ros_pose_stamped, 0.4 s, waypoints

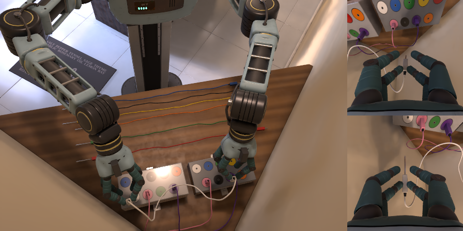R 718 -188 257, 66 9 -74, -16 99 -2, 18, tips 19 -17 131, 19 17 131, -19 11 129, -19 -12 130. L 711 98 223, 43 -6 -90, 16 99 1, 21, tips 19 19 131, 19 -19 131, -19 -11 130, -19 11 129. Base. Camera 819 -126 906, -40 13 -91, 22 98 5
right_pose: {position: {x: 0.7185, y: -0.1878, z: 0.2567}, orientation: {x: -0.079, y: 0.930, z: 0.020, w: 0.359}}
right_gripper: {position: 0.0176}
right_thumb: {thumb_x: 0.0186, thumb_y: -0.0169, thumb_z: 0.1310}
right_index: {index_x: 0.0186, index_y: 0.0170, index_z: 0.1311}
right_middle: {middle_x: -0.0186, middle_y: 0.0107, middle_z: 0.1294}
right_ring: {ring_x: -0.0186, ring_y: -0.0116, ring_z: 0.1298}
left_pose: {position: {x: 0.7115, y: 0.0976, z: 0.2225}, orientation: {x: 0.077, y: 0.972, z: -0.013, w: 0.222}}
left_gripper: {position: 0.0213}
left_thumb: {thumb_x: 0.0186, thumb_y: 0.0188, thumb_z: 0.1309}
left_index: {index_x: 0.0186, index_y: -0.0187, index_z: 0.1309}
left_middle: {middle_x: -0.0186, middle_y: -0.0113, middle_z: 0.1295}
left_ring: {ring_x: -0.0186, ring_y: 0.0110, ring_z: 0.1291}
base: {forward: 0.0000, left: 0.0000, turn_left: 0.000}

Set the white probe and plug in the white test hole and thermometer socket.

right_pose: {position: {x: 0.7014, y: -0.1825, z: 0.2575}, orientation: {x: -0.054, y: 0.926, z: 0.021, w: 0.373}}
right_gripper: {position: 0.0177}
right_thumb: {thumb_x: 0.0186, thumb_y: -0.0171, thumb_z: 0.1310}
right_index: {index_x: 0.0186, index_y: 0.0169, index_z: 0.1310}
right_middle: {middle_x: -0.0186, middle_y: -0.0091, middle_z: 0.1185}
right_ring: {ring_x: -0.0186, ring_y: 0.0088, ring_z: 0.1195}
left_pose: {position: {x: 0.6664, y: 0.0361, z: 0.1863}, orientation: {x: 0.053, y: 0.970, z: -0.016, w: 0.236}}
left_gripper: {position: 0.0216}
left_thumb: {thumb_x: 0.0186, thumb_y: 0.0185, thumb_z: 0.1306}
left_index: {index_x: 0.0186, index_y: -0.0190, index_z: 0.1310}
left_middle: {middle_x: -0.0186, middle_y: 0.0092, middle_z: 0.1190}
left_ring: {ring_x: -0.0186, ring_y: -0.0088, ring_z: 0.1182}
base: {forward: -0.0001, left: -0.0001, turn_left: 0.000}
